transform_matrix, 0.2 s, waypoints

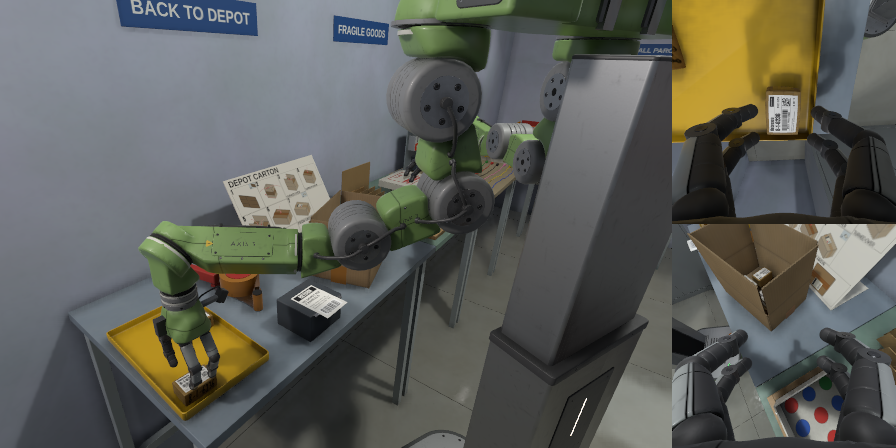R 580 -259 225, 6 71 -70, 100 -9 0, 80, tips 19 -48 147, 18 48 147, -18 48 147, -18 -48 146. L 237 572 68, 0 0 -100, -95 -32 0, 59, tips 18 38 146, 18 -37 147, -18 -38 146, -18 37 147. Base. Camera -355 609 614, 79 -46 -41, -49 -87 3
right matrix: 0.061 0.996 0.061 0.580 0.702 -0.087 0.707 -0.259 0.710 0.000 -0.704 0.225; gripper: 0.080; thumb: 0.019 -0.048 0.147; index: 0.018 0.048 0.147; middle: -0.018 0.048 0.147; ring: -0.018 -0.048 0.146
left matrix: 0.318 -0.948 -0.002 0.237 -0.948 -0.318 0.000 0.572 0.000 0.002 -1.000 0.068; gripper: 0.059; thumb: 0.018 0.038 0.146; index: 0.018 -0.037 0.147; middle: -0.018 -0.038 0.146; ring: -0.018 0.037 0.147
base: 0.000 0.000 0.000

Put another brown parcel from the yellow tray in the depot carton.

right matrix: 0.061 0.996 0.061 0.580 0.701 -0.087 0.708 -0.259 0.710 0.000 -0.704 0.225; thumb: 0.018 -0.048 0.147; index: 0.018 0.048 0.146; ring: -0.018 -0.048 0.147
left matrix: 0.313 -0.950 0.000 0.238 -0.950 -0.313 0.001 0.571 -0.001 0.000 -1.000 0.042; index: 0.018 -0.038 0.147; ring: -0.018 0.038 0.147
